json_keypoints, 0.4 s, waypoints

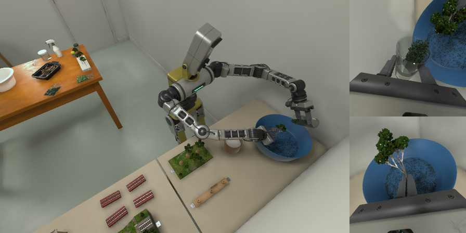R 596 201 142, 34 78 -52, 91 -42 -4, 2. L 663 307 275, 67 -18 -72, -64 36 -68, 57. Base. Camera 696 -593 1095, -52 34 -78, 62 78 -7
{"right": {"points": [555.7, 107.3, 204.1, 586.5, 206.0, 142.1, 606.3, 196.8, 141.3]}, "left": {"points": [582.9, 328.9, 361.6, 638.6, 320.7, 248.8, 687.7, 293.4, 301.3]}, "base": [0.0, 0.0, 0.000]}

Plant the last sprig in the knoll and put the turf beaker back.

{"right": {"points": [557.8, -12.5, 255.0, 563.3, 91.6, 194.4, 585.8, 85.4, 190.4]}, "left": {"points": [615.5, 303.4, 383.9, 651.4, 265.3, 269.8, 711.0, 264.6, 312.4]}, "base": [-0.1, 0.0, 0.000]}
